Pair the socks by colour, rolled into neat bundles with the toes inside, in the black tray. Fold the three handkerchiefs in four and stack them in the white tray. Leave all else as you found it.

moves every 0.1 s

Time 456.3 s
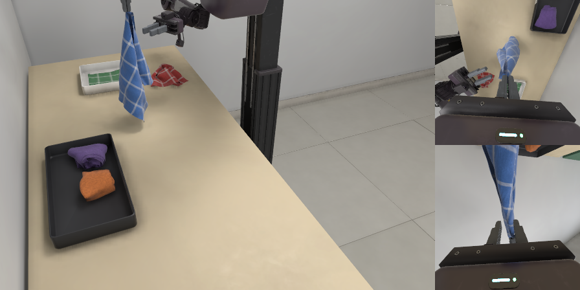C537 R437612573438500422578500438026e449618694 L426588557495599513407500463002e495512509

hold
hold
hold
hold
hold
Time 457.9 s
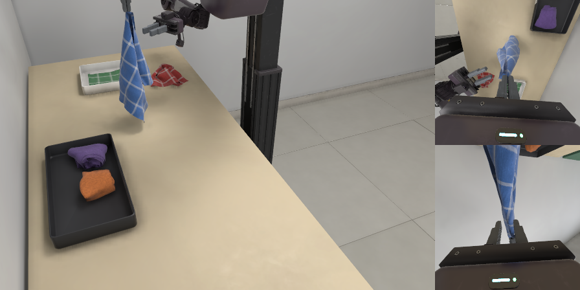C537 R437612573438500422578500438026e449618694 L426588557495599513407500463002e495512509

R493498495500501500500
R485496490500502500500
R484496489500502500500
R486498490500502500500
R489498490
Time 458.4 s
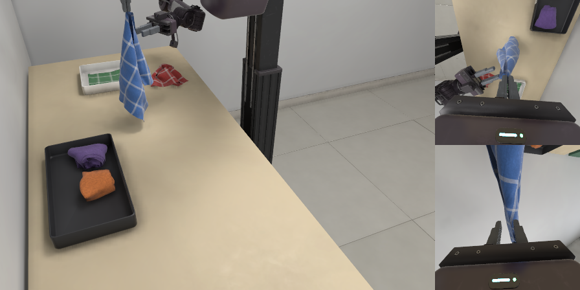C537 R430611569436500424576500436026e447619689 L426588557495599513407500463002e495512509

R491499491
R492499492
R492500492
R493499493
R496499494
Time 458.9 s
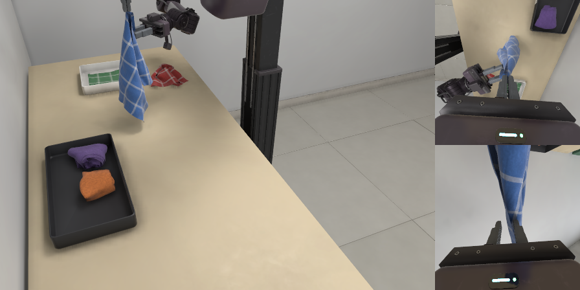C537 R425611564435500424576500435026e444618686 L426588557495599513407500463002e495512509

R499500496
hold
R501499501
hold
hold
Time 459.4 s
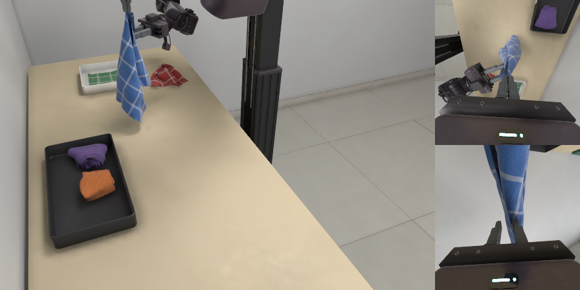C537 R424611562435500424576500435026e444619685 L427588557495599513407500463002e495512509

hold
hold
R501500501
hold
hold
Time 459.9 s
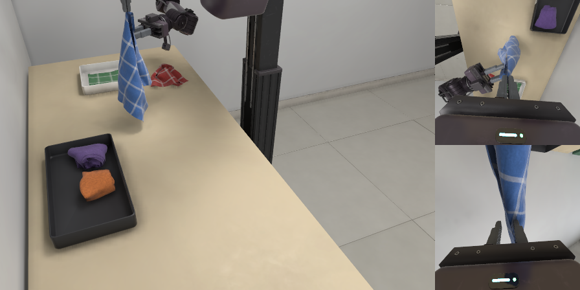C537 R424611563435500424576500435026e444619685 L426588557495599513407500463002e495512509

R501499501
hold
hold
hold
hold
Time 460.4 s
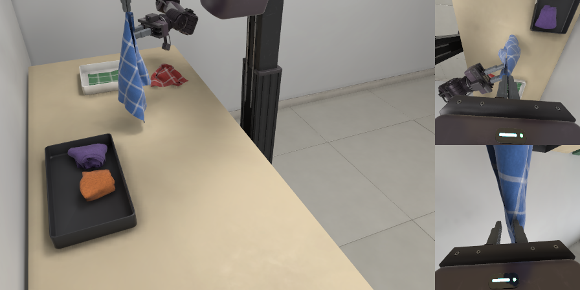C537 R424611563435500424576500435026e444618685 L426588557495599513407500463002e495512509

hold
hold
hold
hold
hold
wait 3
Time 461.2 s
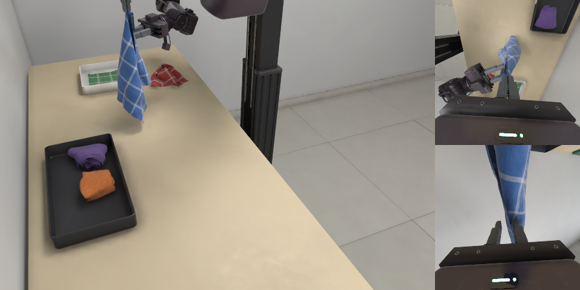C537 R424611563435500424576500435026e444618685 L426588557495599513407500463002e495512509

R499503501500500500495e496497500
R498506501e495496501
R498508501500500500493
R498509501
R499510502500500500494
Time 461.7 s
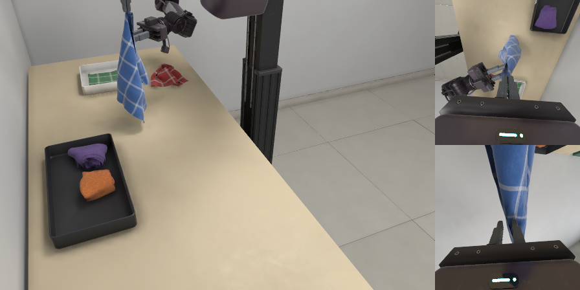C537 R423614563435500424576500435019e443618686 L426588557495599513407500463002e495512509

R499510502
R499511502
R499512502
R499513502
R499514503
